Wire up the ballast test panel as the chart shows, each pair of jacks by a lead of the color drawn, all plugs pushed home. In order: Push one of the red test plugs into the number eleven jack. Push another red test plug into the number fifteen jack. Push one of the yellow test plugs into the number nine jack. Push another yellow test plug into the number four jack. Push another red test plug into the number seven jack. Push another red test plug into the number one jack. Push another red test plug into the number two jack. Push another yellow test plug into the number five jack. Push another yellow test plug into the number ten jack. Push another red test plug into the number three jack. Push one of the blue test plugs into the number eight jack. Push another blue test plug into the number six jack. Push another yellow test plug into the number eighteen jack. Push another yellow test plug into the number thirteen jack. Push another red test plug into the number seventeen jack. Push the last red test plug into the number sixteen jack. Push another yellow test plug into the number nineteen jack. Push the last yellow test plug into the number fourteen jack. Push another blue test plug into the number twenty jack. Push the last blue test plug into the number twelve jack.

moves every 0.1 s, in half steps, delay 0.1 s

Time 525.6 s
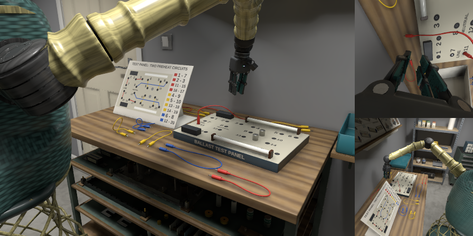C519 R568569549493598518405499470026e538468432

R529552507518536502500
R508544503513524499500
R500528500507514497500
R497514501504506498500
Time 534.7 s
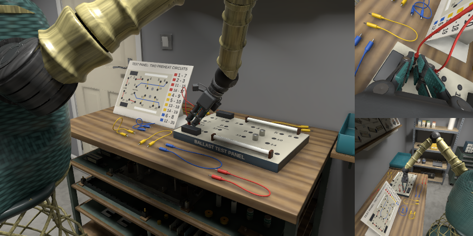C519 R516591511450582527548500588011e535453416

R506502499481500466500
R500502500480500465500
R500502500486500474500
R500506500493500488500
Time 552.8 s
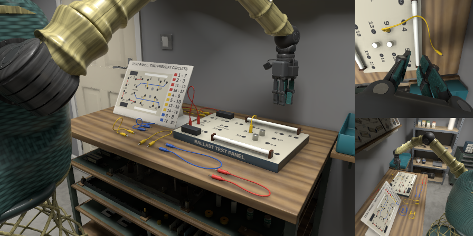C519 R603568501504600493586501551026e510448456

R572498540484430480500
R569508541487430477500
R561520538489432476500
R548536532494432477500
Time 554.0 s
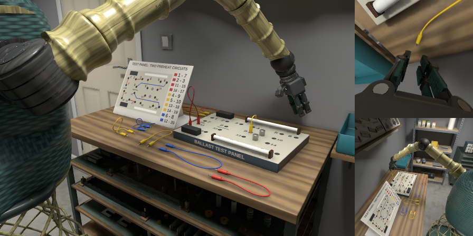C519 R628584516546588507484500599026e518462459

hold
hold
R496514499e507504497
R494530498e509512501
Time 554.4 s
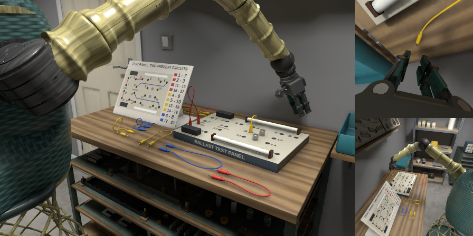C519 R628584516547588507485500599026e518462459

R491546499e505522511
R490554501e503528517
R493552500e503528517
R496542499
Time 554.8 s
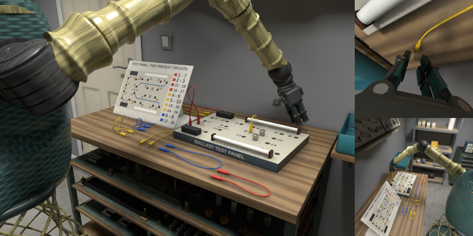C519 R626595516546588507484500599026e520467461

R496536499
R498528499
R500520500
R498512499
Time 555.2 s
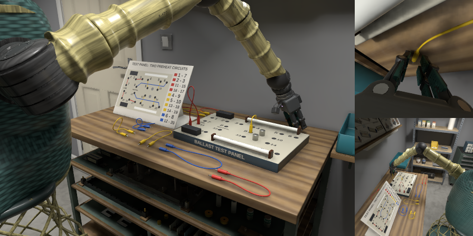C519 R626602516546588507485500599026e521472464

hold
hold
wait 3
R500500500
R500498500500500500490
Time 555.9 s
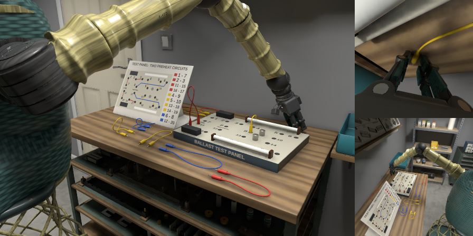C519 R626603516547588507485500599026e521473464

R500498500500500500490
R500498500500500500478
hold
hold
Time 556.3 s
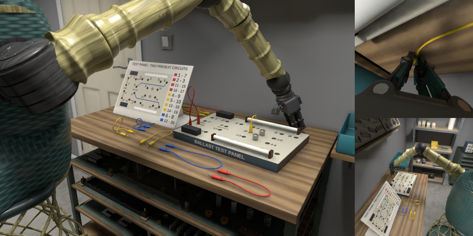C519 R626603516547588507485500599011e521473464

hold
R500496500
R500482500
R498466499501502503500
R499440497499508509500
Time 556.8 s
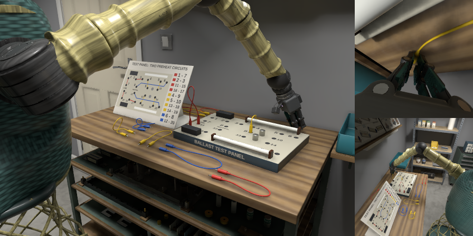C519 R626600516546588507485500599011e521472464

R504418498498516518500
R506404499498526532500
R502404497500534543500
R482408495503538547500
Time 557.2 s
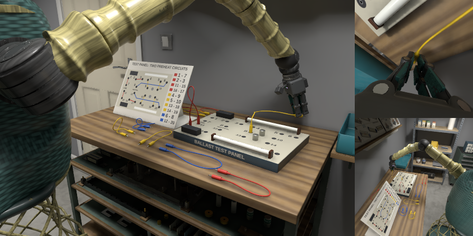C519 R626583515531595501500499600011e523466457

R457422493506538549500
R429452492509538549500
R407482489511538548500
R398502488515538546500e518474440
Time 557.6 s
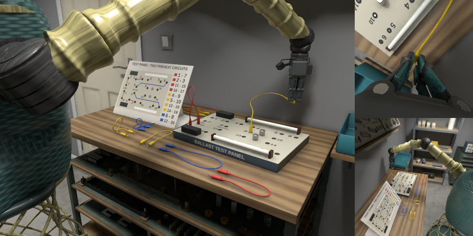C519 R615569513497600502529499596011e528464448

R394506490520540546500
R392510486524540544500
R393514487525538543500
R403534491525534538500
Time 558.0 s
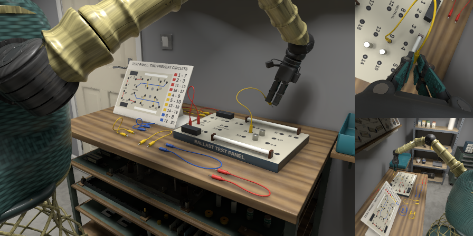C519 R593571511469593522555499583011e531457433

R422554494523528530500
R454564496515516517500
R481562497506506509500
R493548500501502503500
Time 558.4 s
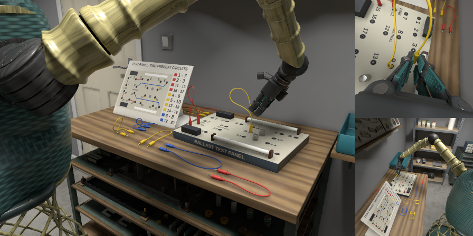C519 R579582509459582539568500573011e537458419

R496530502
R497512501
R498502499
R498500499
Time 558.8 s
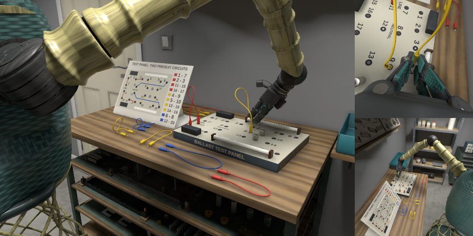C519 R579588509459582540569500572011e539463420

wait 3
R499502502
R499506502502500501500
R499508502
R500510500502500504500
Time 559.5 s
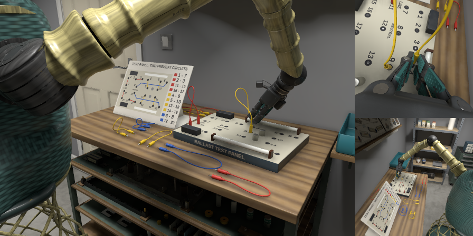C519 R579589509458582540569500572011e540463420

R500510500
R498512499
R499508502
R499504502
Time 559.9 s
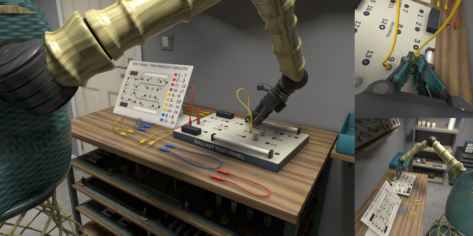C519 R579591509457581541569500572011e541466419

hold
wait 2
R497500501
R497502501
R500504500
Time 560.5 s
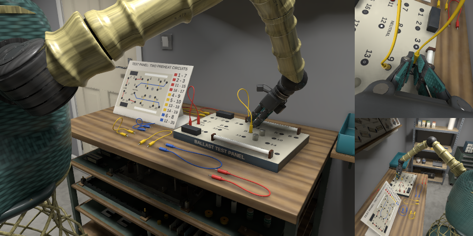C519 R579592510457581541569500572011e541466420

hold
R502500497494500494500
R507498493488500485500
R510500488482500481500
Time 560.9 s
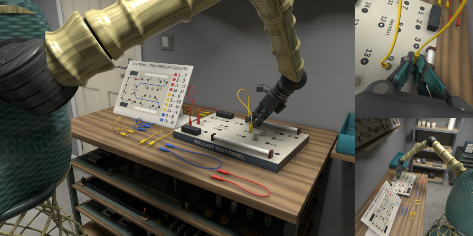C519 R579592509459583539569500572011e541466421

R513504487480500480500
R511506491480500480500
R507508493480502480500
R502508497485502483500
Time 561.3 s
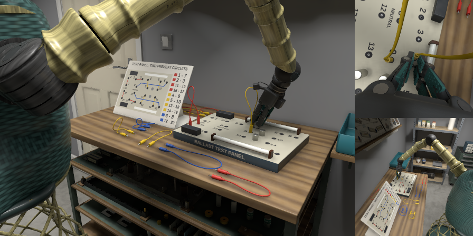C519 R581592507471592527569500572011e534458429

R501504498
hold
hold
hold
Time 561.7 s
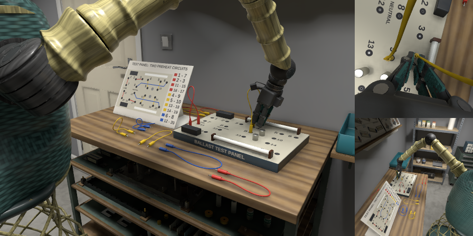C519 R581592507476594524569499572011e529455434

hold
R499504502498500499500
hold
R499508502
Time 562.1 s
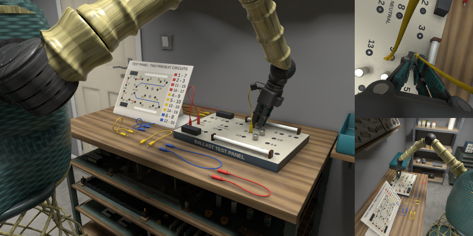C519 R581592507476594523569500572011e529455435

R499512502
R500516500
R500520500
R498524499
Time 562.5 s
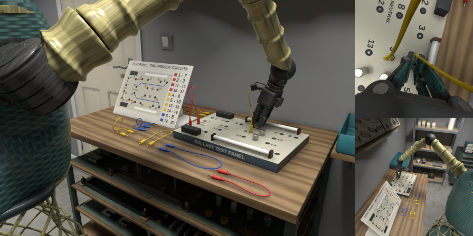C519 R582592507476594524569500572011e530456435

R498524499
hold
hold
R498512499
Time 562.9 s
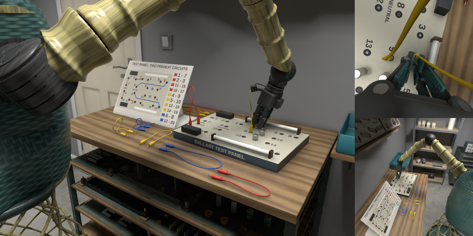C519 R582593507476594524569499572011e530457434

R498506499497500498519
R498504499
hold
hold
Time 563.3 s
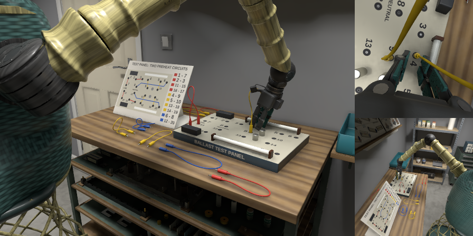C519 R581594506476594523569500572030e530456435

R500494500
R505480496
R508458491499500502500
R515426484
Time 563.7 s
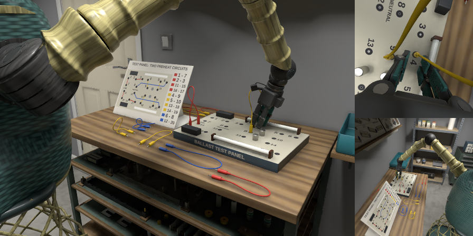C519 R582591506476594523569500572030e529455435

R521400478
R526386479498498499500
R529388488497498498500
R539408521495496497500
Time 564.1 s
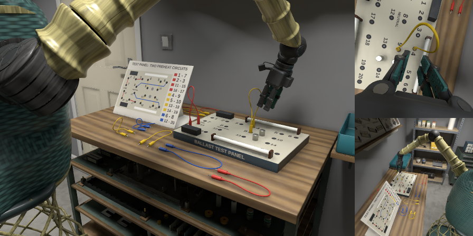C519 R587569502477595522569500572030e524445429

R546436557493494493500
R544484589491494492500
R537524608491496492500
R532546612493496493500
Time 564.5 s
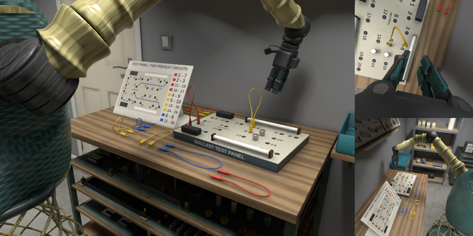C519 R597559515481597516566501575030e521447438

R527552604494494491500
R519560577496494492500
R510564550497496493500
R505552522499498494500
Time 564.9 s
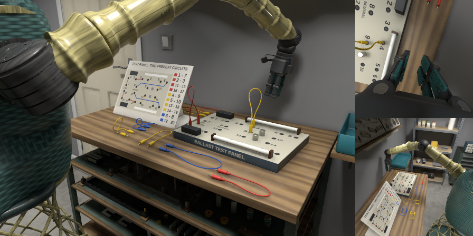C519 R603571534485598511564502577030e523467457

R500536507
R499518502499500497500
hold
hold
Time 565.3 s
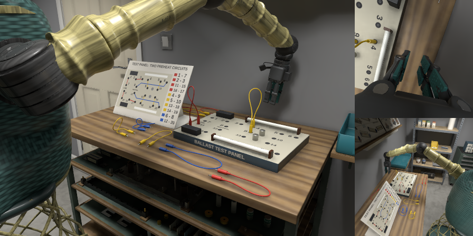C519 R603577536487599509563501578030e524473461

hold
R498500499
hold
hold
hold
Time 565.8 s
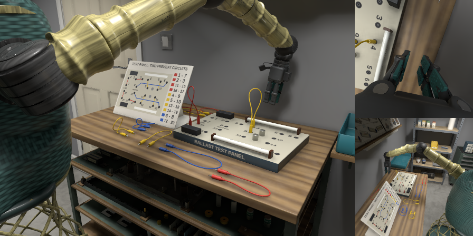C519 R603577536487599510563501578030e524473461

R489502509501500498500
R476508518
R457514532
R445518540502500501500
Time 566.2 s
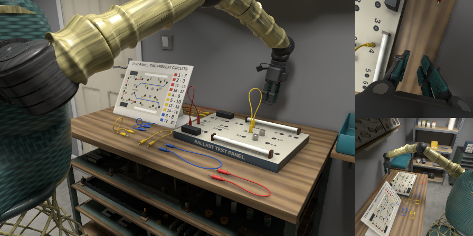C519 R599578538488599510563500578030e522472462

R439520546e479492522
R436520546e475494524
R435520548e472496527
R435520548
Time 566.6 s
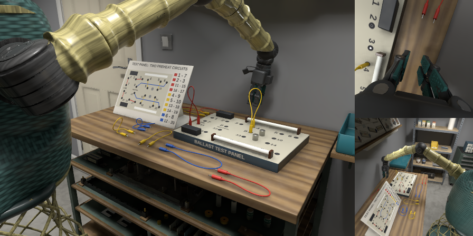C519 R586583548487599511563500578030e517471467

R437520549
R436520546
R438520548
R438520548502502501500
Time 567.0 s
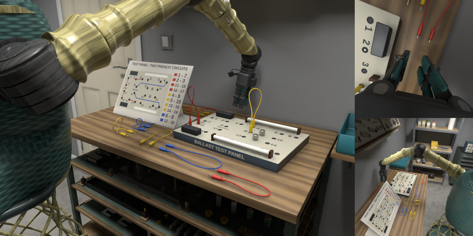C519 R572588559487599511563500578030e510471474

R436522546
R440520544
R446518539
R456514534
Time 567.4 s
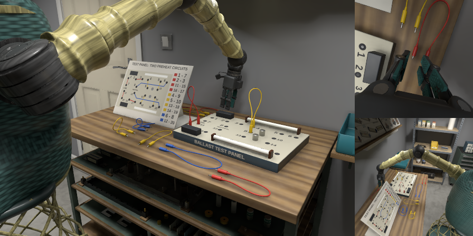C519 R559592569487598511564500577030e504472481

R470508523
R482504512
R491502506
hold
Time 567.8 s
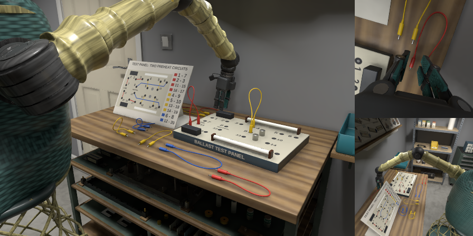C519 R553594573487598511564500577030e500473484

hold
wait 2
R496508502
R494518506
R493528507
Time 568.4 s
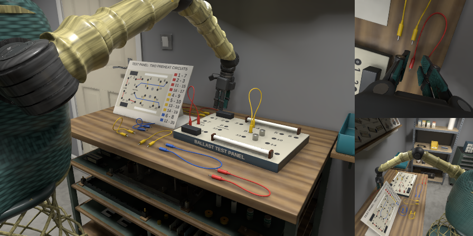C519 R553595574487598512564499577030e500474485

R494532506
R496530502
R499522502
R499514502
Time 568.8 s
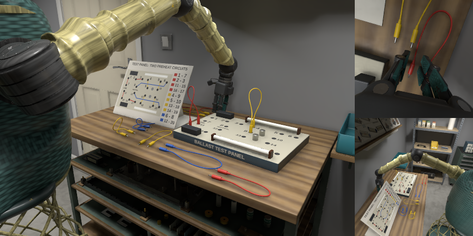C519 R552601575487598511564500577030e500478486

R499510502
hold
hold
hold
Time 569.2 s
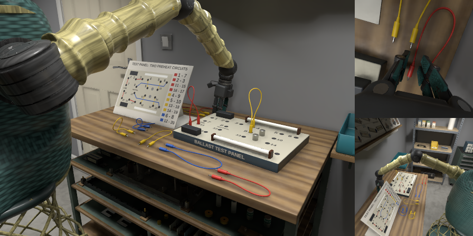C519 R552604575487598511564500577030e500480487

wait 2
R498500499499500502470
hold
R500500500
hold
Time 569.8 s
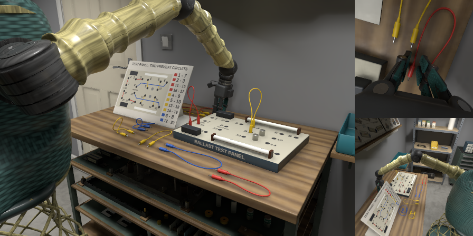C519 R551604575486598511564500577014e500480487

hold
hold
R504494498
R509482494
R525474480
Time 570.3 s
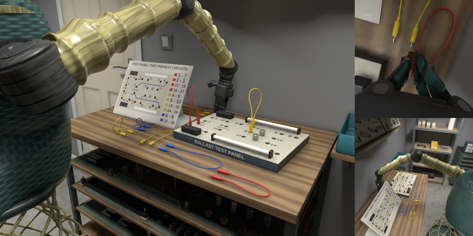C519 R552603575486598511564500577011e501480487

R543474464
R562480450
R577490441
R583498435
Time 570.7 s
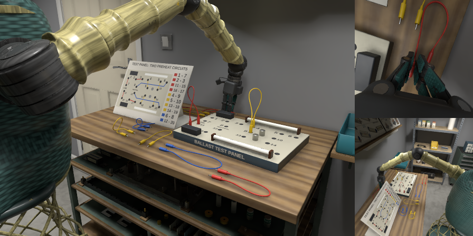C519 R561598568486598511564500577011e505477482

R583500435
R583500435
R583500435
R583500435
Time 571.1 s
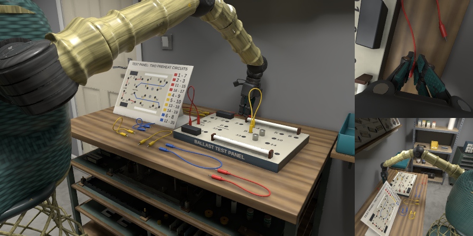C519 R581598552486598511564500577011e515478473

R582500437
R573504443
R561514454
R543520468
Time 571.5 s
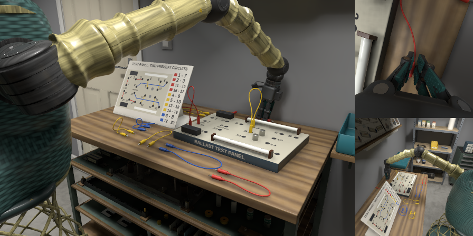C519 R598599539486598511564500577011e525483465

R525522480499500497500
R511514491
R502506497
hold
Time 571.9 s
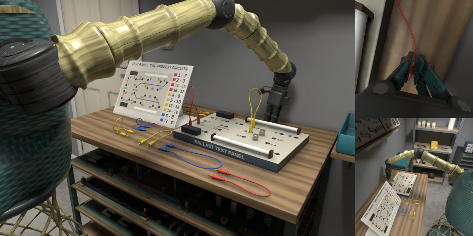C519 R604603535487598511564500577011e528488463

hold
hold
R497500501502500501515
hold
R500498500500500500500
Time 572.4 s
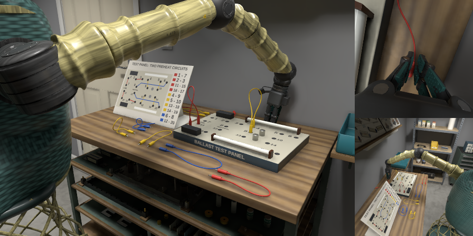C519 R603603535486598512564500577019e528488463

hold
R500490500497500498500
R500476500493500493500
R500464500483498479500
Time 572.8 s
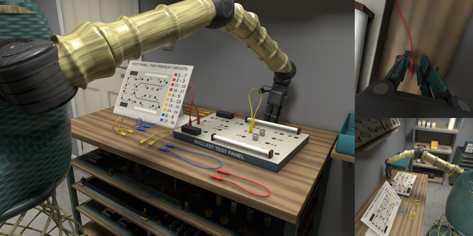C519 R604602535488599510564500577026e528487463

R502462497469498460500
R506462494459498449500e396468592
R511468491454500443500e385494602
R515476488457500445500
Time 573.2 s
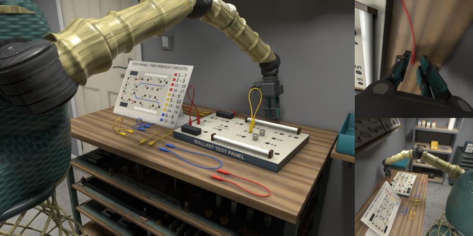C519 R605594534517598487563500578026e513480476

R513484492463498454500
R509488494471498464500
R505492496479500474500
R502496497488500485500
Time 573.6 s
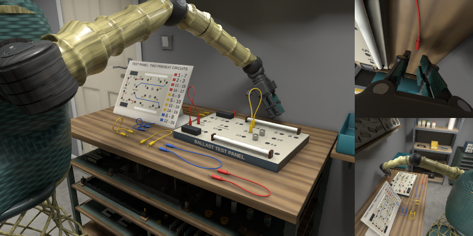C519 R608591531544583465562500579026e494485493

R501498498
hold
R500500500498500499500
hold
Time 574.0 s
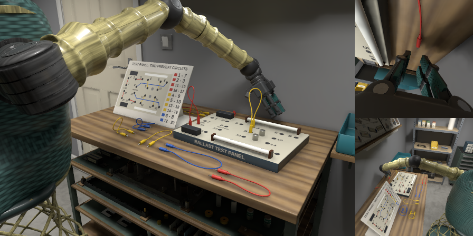C519 R608590531548579462562500579026e491487496

hold
hold
R496510502500490500500
R492524504500478500500e494484498
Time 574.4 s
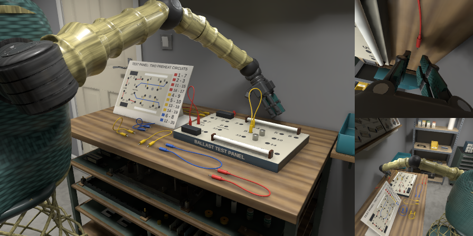C519 R608591531548579462561500579026e491488496

R491534503500478500500e502486494
R493538503501482498500e505496496
R499538502e502510501
R499530502500496500500
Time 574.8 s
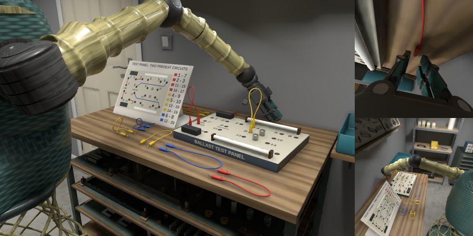C519 R607599532554579470549500587026e490486495

R499520502
R498512499
hold
hold
